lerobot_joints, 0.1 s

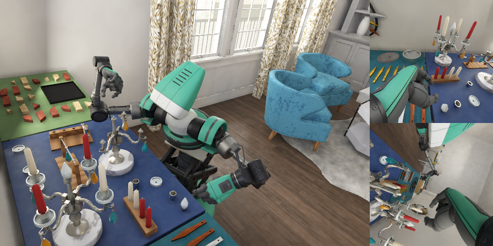R joints 107 40 -10 106 102 -88 -68, 496 -146 384, 84 41 -35, -42 91 4, 15, tips 15 26 124, 15 68 125, 7 43 74, -10 40 66, -22 39 60. L joints 85 70 -15 82 111 -94 21, 551 370 204, -13 -68 -72, -98 19 -1, 14, tips 15 -26 124, 16 -68 126, 6 -43 74, -10 -40 66, -21 -39 59. Torso joints 59. Base. Camera 1167 648 891, -73 -44 -52, -56 82 9
{"right_j1.pos": 107.1, "right_j2.pos": 39.8, "right_j3.pos": -10.5, "right_j4.pos": 106.2, "right_j5.pos": 102.3, "right_j6.pos": -87.7, "right_j7.pos": -68.3, "right_grip.pos": 16, "right_thumb_x.pos": 15.0, "right_thumb_y.pos": 25.7, "right_thumb_z.pos": 124.3, "right_index_x.pos": 14.8, "right_index_y.pos": 68.1, "right_index_z.pos": 125.1, "right_middle_x.pos": 6.6, "right_middle_y.pos": 43.4, "right_middle_z.pos": 73.7, "right_ring_x.pos": -10.2, "right_ring_y.pos": 40.5, "right_ring_z.pos": 65.9, "right_little_x.pos": -21.7, "right_little_y.pos": 38.9, "right_little_z.pos": 59.7, "left_j1.pos": 84.5, "left_j2.pos": 69.5, "left_j3.pos": -14.8, "left_j4.pos": 82.1, "left_j5.pos": 111.4, "left_j6.pos": -94.2, "left_j7.pos": 20.6, "left_grip.pos": 15, "left_thumb_x.pos": 14.8, "left_thumb_y.pos": -26.2, "left_thumb_z.pos": 124.1, "left_index_x.pos": 15.6, "left_index_y.pos": -67.7, "left_index_z.pos": 125.7, "left_middle_x.pos": 6.5, "left_middle_y.pos": -43.4, "left_middle_z.pos": 73.9, "left_ring_x.pos": -9.9, "left_ring_y.pos": -40.2, "left_ring_z.pos": 66.1, "left_little_x.pos": -21.5, "left_little_y.pos": -39.1, "left_little_z.pos": 59.3, "t1.pos": 59.4, "forward.pos": 0.0, "left.pos": 0.0, "turn_left.pos": 0.0}

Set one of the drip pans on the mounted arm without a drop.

{"right_j1.pos": 106.6, "right_j2.pos": 40.3, "right_j3.pos": -10.9, "right_j4.pos": 106.7, "right_j5.pos": 101.5, "right_j6.pos": -87.4, "right_j7.pos": -67.5, "right_grip.pos": 17, "right_thumb_x.pos": 15.0, "right_thumb_y.pos": 23.3, "right_thumb_z.pos": 124.3, "right_index_x.pos": 14.7, "right_index_y.pos": 69.9, "right_index_z.pos": 125.1, "right_middle_x.pos": 6.5, "right_middle_y.pos": 43.9, "right_middle_z.pos": 73.4, "right_ring_x.pos": -10.2, "right_ring_y.pos": 40.4, "right_ring_z.pos": 65.3, "right_little_x.pos": -20.6, "right_little_y.pos": 38.8, "right_little_z.pos": 59.7, "left_j1.pos": 84.3, "left_j2.pos": 69.6, "left_j3.pos": -14.8, "left_j4.pos": 82.2, "left_j5.pos": 111.5, "left_j6.pos": -94.1, "left_j7.pos": 20.5, "left_grip.pos": 16, "left_thumb_x.pos": 15.0, "left_thumb_y.pos": -25.9, "left_thumb_z.pos": 124.2, "left_index_x.pos": 15.5, "left_index_y.pos": -67.5, "left_index_z.pos": 125.6, "left_middle_x.pos": 5.7, "left_middle_y.pos": -43.6, "left_middle_z.pos": 73.8, "left_ring_x.pos": -9.9, "left_ring_y.pos": -40.2, "left_ring_z.pos": 66.2, "left_little_x.pos": -21.3, "left_little_y.pos": -39.1, "left_little_z.pos": 59.3, "t1.pos": 59.3, "forward.pos": 0.2, "left.pos": 0.0, "turn_left.pos": 0.0}
